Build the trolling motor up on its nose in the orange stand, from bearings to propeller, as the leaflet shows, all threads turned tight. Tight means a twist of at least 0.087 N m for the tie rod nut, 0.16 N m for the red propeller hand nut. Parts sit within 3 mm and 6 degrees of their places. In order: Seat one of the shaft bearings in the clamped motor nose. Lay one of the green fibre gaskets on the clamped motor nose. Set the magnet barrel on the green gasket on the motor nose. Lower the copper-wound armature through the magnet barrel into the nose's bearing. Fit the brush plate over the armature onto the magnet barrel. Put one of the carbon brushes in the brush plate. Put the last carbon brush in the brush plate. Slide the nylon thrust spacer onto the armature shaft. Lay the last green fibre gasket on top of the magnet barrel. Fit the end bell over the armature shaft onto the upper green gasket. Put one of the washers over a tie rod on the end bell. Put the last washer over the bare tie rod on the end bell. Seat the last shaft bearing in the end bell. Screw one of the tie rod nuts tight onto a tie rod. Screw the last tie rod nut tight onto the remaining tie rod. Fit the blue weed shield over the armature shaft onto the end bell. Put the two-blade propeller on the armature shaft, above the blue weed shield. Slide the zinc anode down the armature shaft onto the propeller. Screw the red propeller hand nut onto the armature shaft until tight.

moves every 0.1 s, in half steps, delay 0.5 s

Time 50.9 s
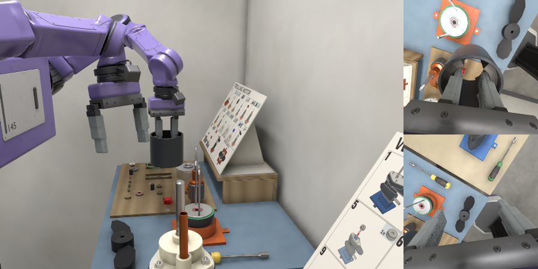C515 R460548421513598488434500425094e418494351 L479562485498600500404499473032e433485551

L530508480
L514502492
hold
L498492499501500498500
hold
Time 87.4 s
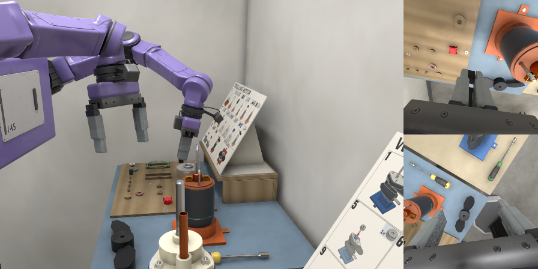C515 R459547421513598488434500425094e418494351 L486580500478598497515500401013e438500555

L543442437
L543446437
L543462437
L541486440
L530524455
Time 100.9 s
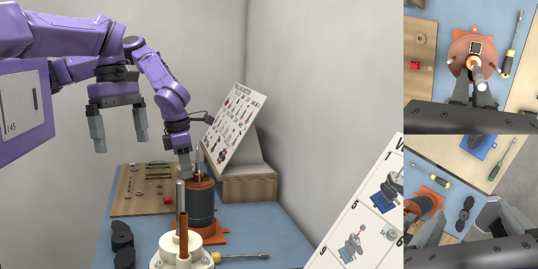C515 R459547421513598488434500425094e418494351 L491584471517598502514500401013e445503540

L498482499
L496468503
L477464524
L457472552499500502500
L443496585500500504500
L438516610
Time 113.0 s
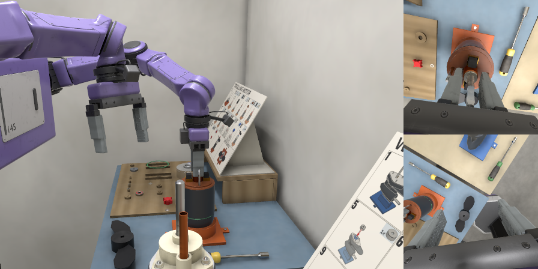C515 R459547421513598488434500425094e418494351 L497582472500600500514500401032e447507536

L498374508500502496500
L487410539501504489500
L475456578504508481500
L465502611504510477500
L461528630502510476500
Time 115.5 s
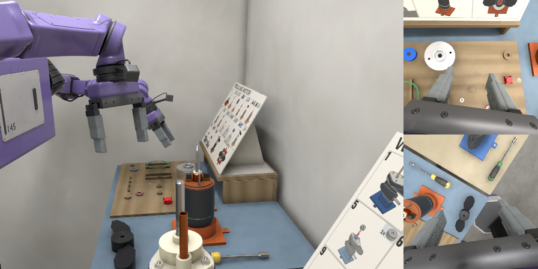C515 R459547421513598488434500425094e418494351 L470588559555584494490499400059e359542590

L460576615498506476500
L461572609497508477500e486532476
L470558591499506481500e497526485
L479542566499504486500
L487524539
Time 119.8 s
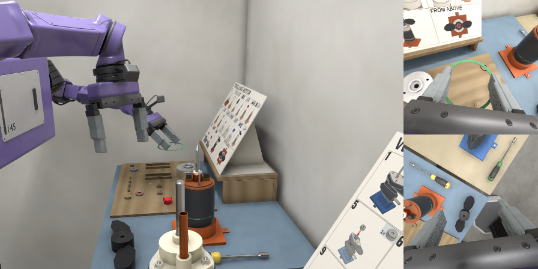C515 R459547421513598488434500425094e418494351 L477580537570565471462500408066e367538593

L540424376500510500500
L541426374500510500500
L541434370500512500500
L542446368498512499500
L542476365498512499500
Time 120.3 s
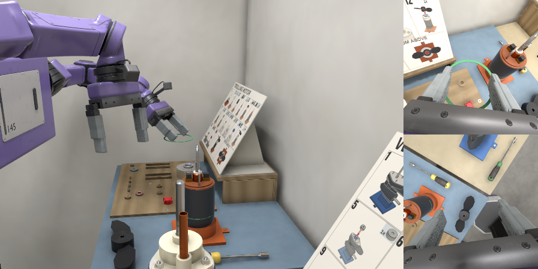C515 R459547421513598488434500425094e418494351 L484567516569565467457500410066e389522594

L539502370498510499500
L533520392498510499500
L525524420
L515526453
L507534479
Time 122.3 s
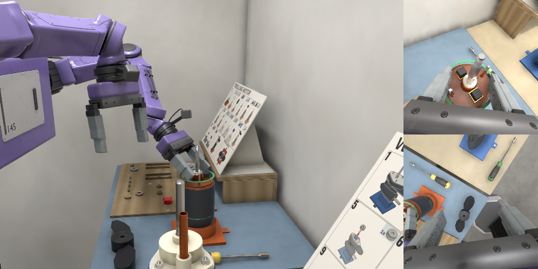C515 R459547421513598488434500425094e418494351 L499582471564564458446500416066e436510563

L501508503
L502508501
hold
hold
hold
hold
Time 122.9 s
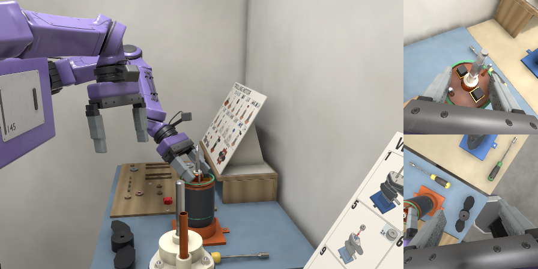C515 R459547421513598488434500425094e418494351 L499584471564565459446500416066e436511563

L500500500500500500496
hold
hold
hold
L500494500
L500484500
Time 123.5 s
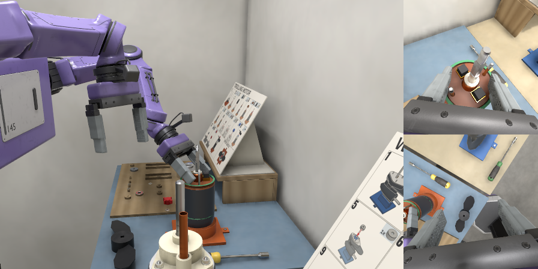C515 R459547421513598488434500425094e418494351 L499584471564565459446500416062e436511563

L500468500
L500452500
L493446505
L479448513
L461458524
L445468536
L442478538
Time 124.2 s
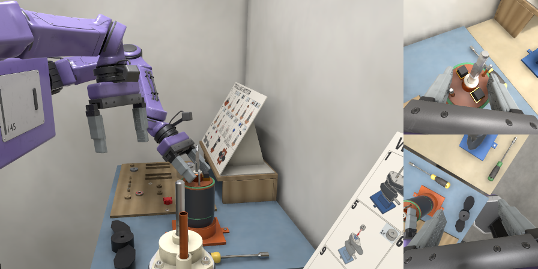C515 R459547421513598488434500425094e418494351 L499582471564565459446500416062e435508563

L447486532
L462492522
hold
hold
hold
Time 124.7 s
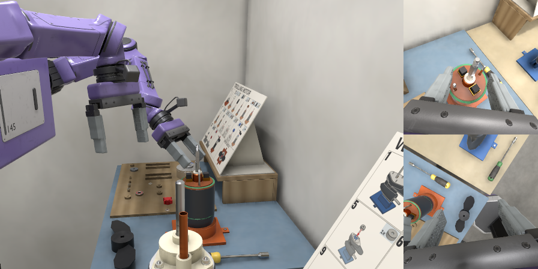C515 R459547421513598488434500425094e418494351 L495573474564565459446500416062e431504568

hold
L499506511504502505500
L497512526508504511500
L498522549514508520500
L497530570519510527500
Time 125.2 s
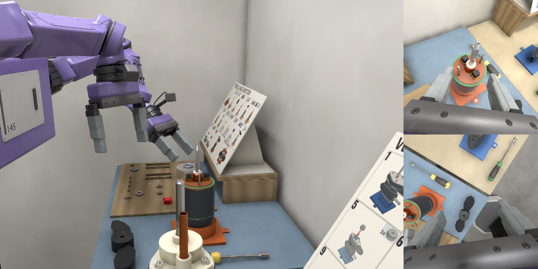C515 R459547421513598488434500425094e418494351 L488571478564565459446500416062e425504574

L498538586524514534500
L495540594527516538500
L495540598529518539500
L494540600531518538494
L493540602531518538500
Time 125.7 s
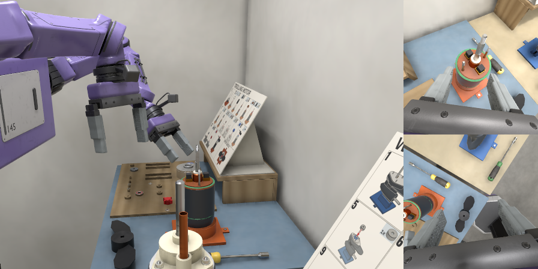C515 R459547421513598488434500425094e418494351 L487574483559571460444501417062e423502575

L493540602533518539500
L492540603534518538500
L492540603535518536500
L494542609536518534500
L495542614536518534500
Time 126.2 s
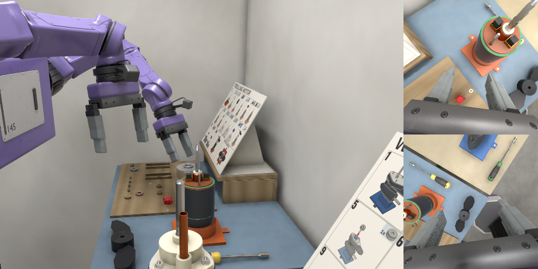C515 R459547421513598488434500425094e418494351 L486582503533590472434501425056e419496576

L496546624529520526500
L501548633522522517500
L502552639513524510500
L503552642507524504500
L503552642503524502500
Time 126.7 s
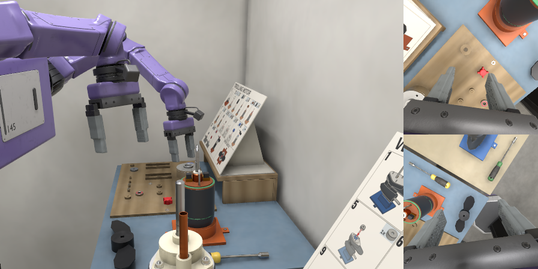C515 R459547421513598488434500425094e418494351 L485590524508599491425500434056e422496573

L506552641502524501500
L505552638502524501500
L504550631500524500500
L502540607501520498500
L501530579501514498500
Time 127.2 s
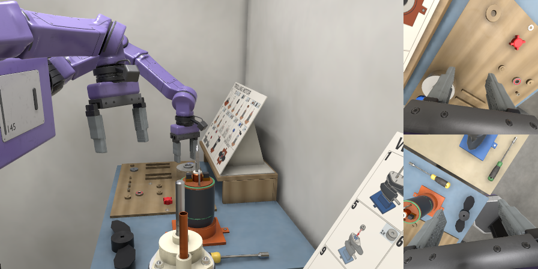C515 R459547421513598488434500425094e418494351 L486600550500600499416500446056e420501577

L501516547
L501508523
L501502510502502501500
hold
hold
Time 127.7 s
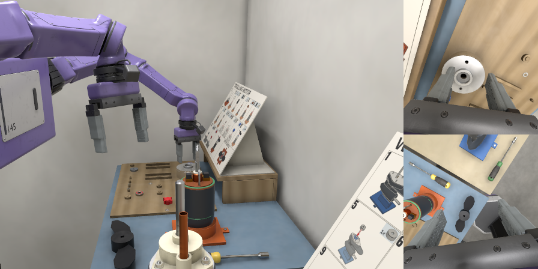C515 R459547421513598488434500425094e418494351 L487609574500600499409500459056e417509582

hold
hold
L500512500
L501524498
L501534498499500497500
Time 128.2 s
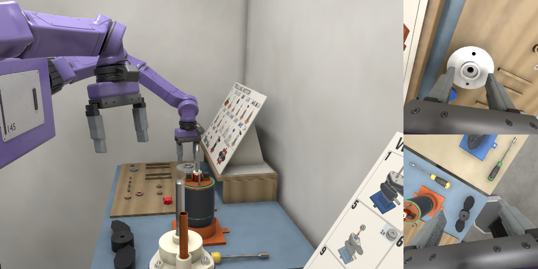C515 R459547421513598488434500425094e418494351 L487610577499600500408500461056e417510582

L503536499
L500528500
hold
hold
hold
hold
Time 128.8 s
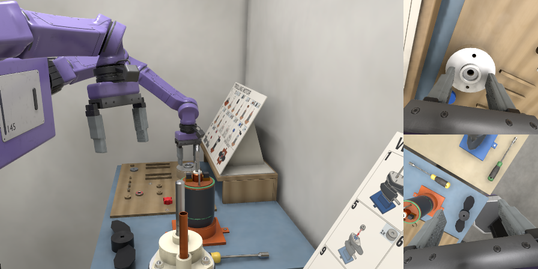C515 R459547421513598488434500425094e418494351 L487614577500600500408500461056e418512581

L500500500500500500460
L500500500500500500460
L500500500500500500461
hold
hold
hold
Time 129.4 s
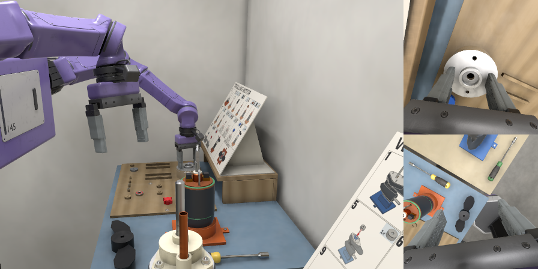C515 R459547421513598488434500425094e418494351 L487616577501600500408501461051e419513581

L500484496500502500500
L501468487
L505444459500504500500
L506428428500504500500
L509416402500506500500
L510410389500508500500
L510408384500508500500e515442469
L510408384500508500500e517444466
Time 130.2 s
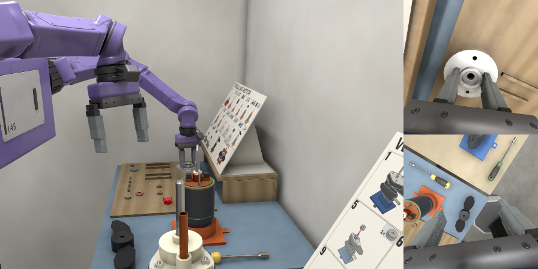C515 R460547421513598488434500425094e418494351 L487614576500600500408500461040e418511581

L510408384500508500500
L510408384499508502500
L509408383499508502500
L511408382500508500500
L511410382500508500500
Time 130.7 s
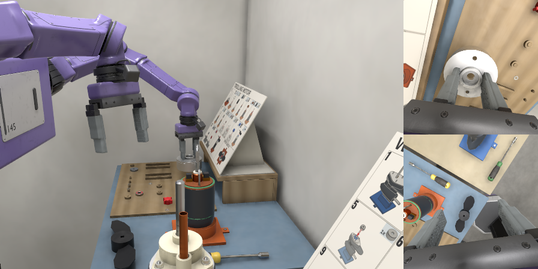C515 R459547421513598488434500425094e418494351 L489600559501600500406501465040e418503579

L511410382500510500500
L510410384500510500500
L510408384
L510408384500508500500
L509408381498508499500
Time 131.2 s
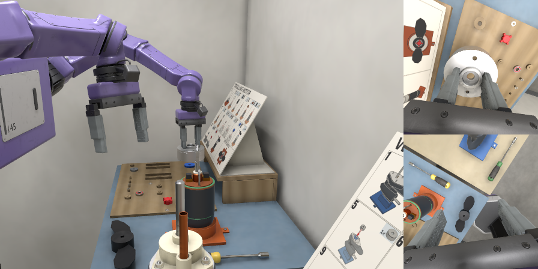C515 R459547421513598488434500425094e418494351 L491580534500600500404500471040e423491569

L509410381500510500500
L509410381498508499500
L509414381500508500500e519470410
L510426377500508500500e519476405
L512458373500508500500e526492400
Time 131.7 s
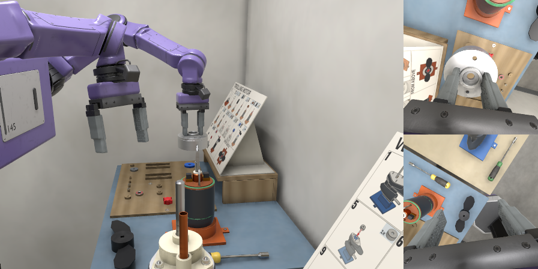C515 R459547421513598488434500425094e418494351 L494563512500600500403500476040e428484556

L511496375498508499500e532510406
L509532399498508499500
L507554430
L504568465
L501574487
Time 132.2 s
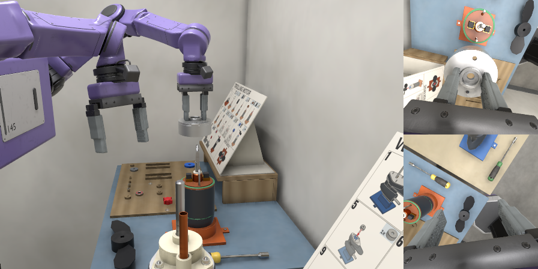C515 R459547421513598488434500425094e418494351 L495548491500600500402500481040e431479543

L499568497
L499556502
L499536502
L499520502
hold
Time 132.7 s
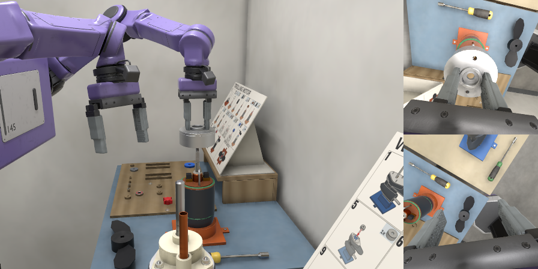C515 R460547421513598488434500425094e418494351 L497554472500600500401500486040e438484529

hold
hold
hold
L500508500
L498516499502500501500
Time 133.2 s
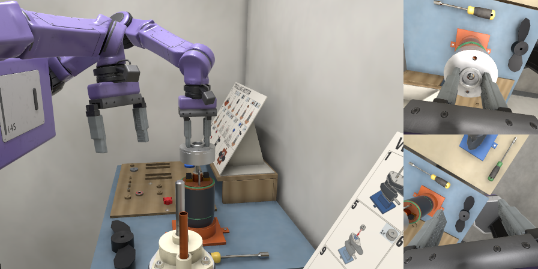C515 R460547421513598488434500425094e418494351 L497563472500600500401500486040e439487530

L498528499
L498534499
L500538500
L500536500
L500532500
L500526500
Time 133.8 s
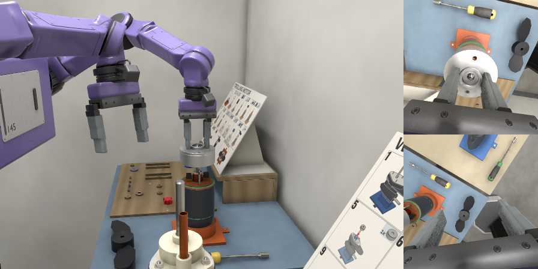C515 R459547421513598488434500425094e418494351 L497564472500600500401500486040e440487530

L498524499
L498520499
hold
hold
hold
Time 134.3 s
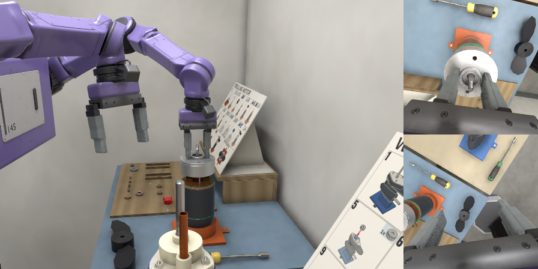C515 R459547421513598488434500425094e418494351 L497571472500600500401500486040e441490529

hold
hold
L500504500
L500510500
L500514500
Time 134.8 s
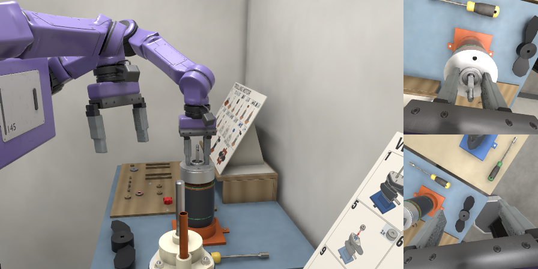C515 R459547421513598488434500425094e418494351 L497575472500600500401500486040e442492529

L500514500
L500512500
L500508500
hold
L497502501
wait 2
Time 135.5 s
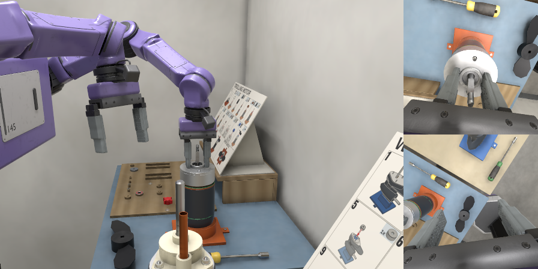C515 R459547421513598488434500425094e418494351 L497577472500600500401500486040e443493529

hold
L500502500500500500512
hold
hold
hold
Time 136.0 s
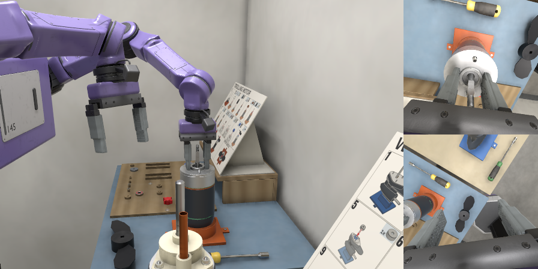C515 R459547421513598488434500425094e418494351 L497578472500600500401500486040e443494529

L500500500
L500484500
L500464500
L500426500
L498402503e476452502
L486416517
L470454536
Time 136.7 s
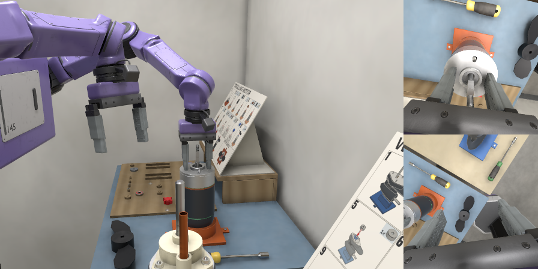C515 R459547421513598488434500425094e418494351 L497578472500600500401500486052e443494529

L455504555
L446540568
L442562575
L439572576499500502472
L437574575
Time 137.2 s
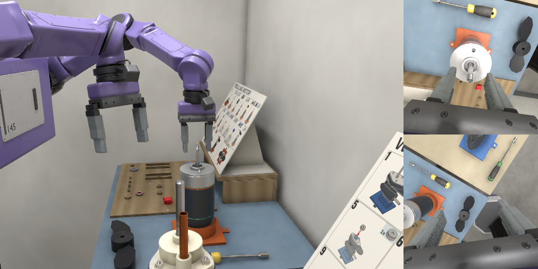C515 R459547421513598488434500425094e418494351 L495564474501600500401501486052e439486532

L438574573
L438576573
L442580571
L450590559e493522537
L462600543
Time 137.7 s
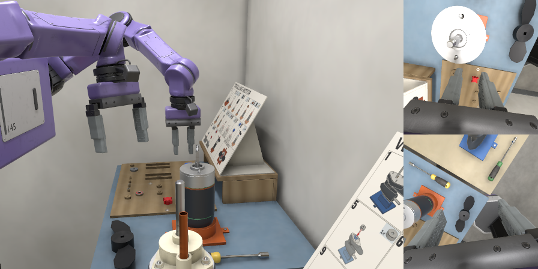C515 R459547421513598488434500425094e418494351 L485575488500600500401500486024e435486546

L476612526
L489618512
L495620504
L499618502
L497600501
